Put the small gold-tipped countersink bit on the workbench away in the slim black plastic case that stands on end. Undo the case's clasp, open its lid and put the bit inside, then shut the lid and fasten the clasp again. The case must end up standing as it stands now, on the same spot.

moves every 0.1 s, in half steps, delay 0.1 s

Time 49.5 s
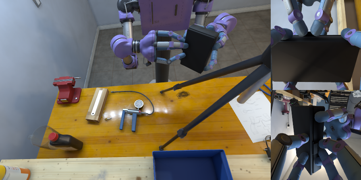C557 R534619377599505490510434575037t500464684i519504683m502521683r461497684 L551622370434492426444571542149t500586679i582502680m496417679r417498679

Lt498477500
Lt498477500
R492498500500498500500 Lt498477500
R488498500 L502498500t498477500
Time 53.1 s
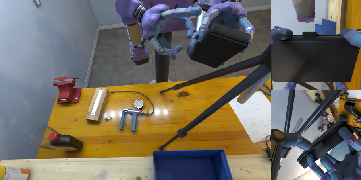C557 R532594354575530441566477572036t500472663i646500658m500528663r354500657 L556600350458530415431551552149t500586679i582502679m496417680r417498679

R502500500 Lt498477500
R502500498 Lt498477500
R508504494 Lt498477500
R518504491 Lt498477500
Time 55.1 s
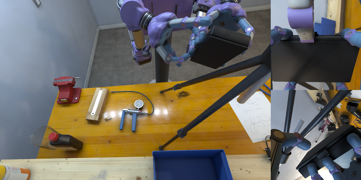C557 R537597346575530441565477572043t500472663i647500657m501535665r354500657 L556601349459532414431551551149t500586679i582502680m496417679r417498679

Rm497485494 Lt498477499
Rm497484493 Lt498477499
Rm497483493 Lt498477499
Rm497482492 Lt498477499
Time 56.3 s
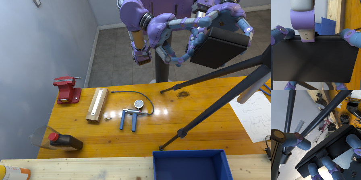C557 R537597345575530441565477572040t500472663i647500657m501532665r354500657 L556601349460532414431551551146t500584679i579506680m495419680r418494679

R488506489m496478486
Rm496477485
Rm497476485
Rm497476484
Rm497475483
Rm497475482
Rm497474482
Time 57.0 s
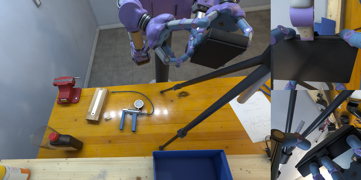C557 R536597345576530441565477572040t500472663i647500657m500532665r354500657 L556601349460532414431551551145t500584679i579508680m495419680r418494679

R490504490m497474481
R488504492m497474481
R486504493m497473480
R484504493
R484504493m497472479
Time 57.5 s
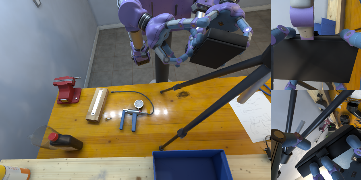C557 R536597345575530441565477572040t500472663i647500657m500532665r354500657 L555601349460532414431551551144t500584679i579508680m495420680r418494679

Rm497472478
Rm497471478
Rm497471477
hold
R486504493m498470476
R484504495m498470475
R482502495
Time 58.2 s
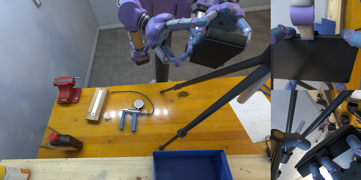C557 R535597346575529441565477572039t500472663i647500657m499531664r354500657 L555600349460532414431551551143t500584679i579509680m496421680r419494679

R486500497m500488491
R496498502m502514512
R498500504m502520516
Rm502519515
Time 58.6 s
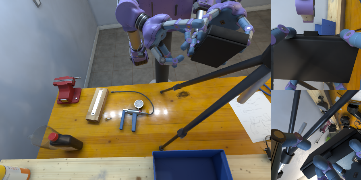C557 R533597345574530441566477571020t500472663i647500657m499512651r354500657 L556600350458530415431551552143t500583679i578509680m495421680r418493679

Rm501512509
Rt500499500
R500502506498496498500t500498500m500505502 L500504504498502500500
R501508514496490496500m500503500 L498510508494504500500
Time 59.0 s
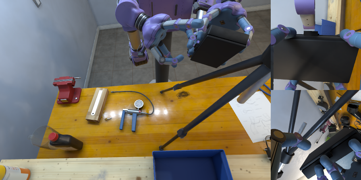C557 R532597346575530441566477572036t500472663i647500657m500527663r354500657 L556600350457530415432551553143t500583679i578509680m495421680r418493679

R499514522492488494500 L497516514490506502500
R497518528490488492500 L497520518488508502500
R499520534488488492500 L497522522486510503500
R499522536488488494500 L497524522486510503500
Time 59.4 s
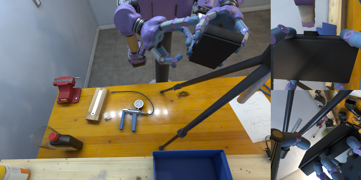C557 R532600351580523445559480578039t500471663i647500657m500530663r354500657 L555604353453523415434554552143t500583679i578509680m495421680r418493679

R499524536486488495500 L497526524484510503500
R500526538486490495500 L495528524484512501500
R500528540484490497500 L495530524484512501500
R500528540484490499500 L495530526482512503500
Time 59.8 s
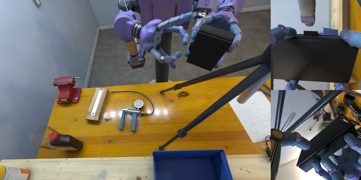C557 R533605359585514449552486584039t500471663i647500657m500530663r354500657 L554609359446513417437559551143t500583679i578509680m495421680r418493679

R500530538484488499500 L495528526482512503500
R500530538486488499500 L497528524484512503500
R499530536486488499500 L495528524484512503500
R501526536486488499500 L495528522484512503500
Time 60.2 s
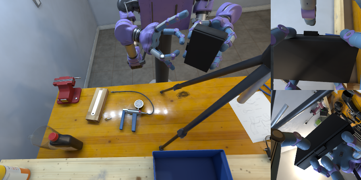C557 R532611367589508455546496589039t500471663i647500657m500530663r354500657 L553615364439502421440564548143t500583679i578509680m495421680r418493679

R501526532486488501500 L495524520484512503500
R501524528488488500500 L497522518486510503500
R505522524490486500500 L497520518488508502500
R509518520492486500500 L497518516490508502500
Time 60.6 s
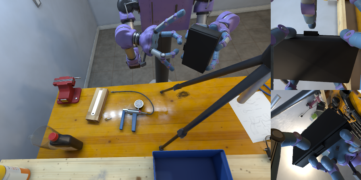C557 R533616374592503462538505592039t500471663i647500657m500530663r354500657 L552620369433492426442568545143t500583679i578509680m495421680r418493679

R512512510494488502500 L498510510
R514506501498488502500 L498504504498502500500
R516502495500488502500
R518502495500490500500
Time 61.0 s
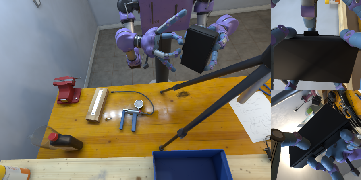C557 R536618376596503471529508595039t500471663i647500657m500530663r354500657 L552622371431489429443569544143t500583679i578509680m495421680r418493679

R518500495500494500500
R518500495
R512500496
Lm507531497r534506497
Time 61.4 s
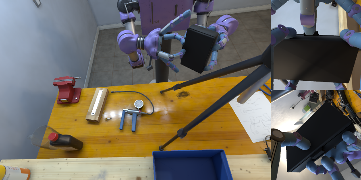C557 R540619375597503474525508596039t500471663i647500657m500530663r354500657 L552622371431489429443569544143t500583679i578509680m495421680r418493679

R500500500 L500498500
hold
Rt500502500m500499500
R502500498500496500500t500506500m500495500
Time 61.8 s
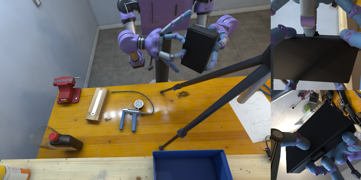C557 R540619375597503474526508596039t500471663i647500657m500530663r354500657 L552622370431489429443569544143t500583679i578509680m495421680r418493679

R502500494502488502500
R500500494502488502500t500505500m500495500
R498498498500494500500t500505500m500495500
Rt500505500m500500499
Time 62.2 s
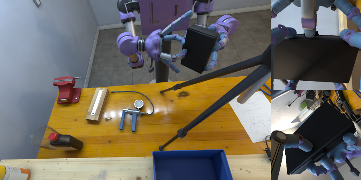C557 R540619375598504480519508598029t500477663i647500657m500525663r354500657 L552622370431489429443569544143t500583679i578509680m495421680r418493679

Rt500505500
Rt500500499m500499499
Rt500504496i497500503m500489494r503500503
Rt500509492i493500506m500480488r507500506
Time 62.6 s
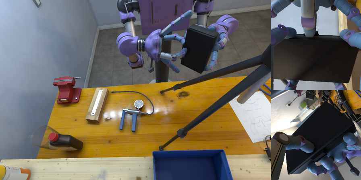C557 R540618375598504480519508598025t500481663i647500657m500526663r354500657 L552622371431489429443569544143t500583679i578509680m495421680r418493679

Rt500513490i493500506m500477484
R500500500i492500506m500479485r508500506
Ri492500506r508500506
Rt500512491i492500506r508500506
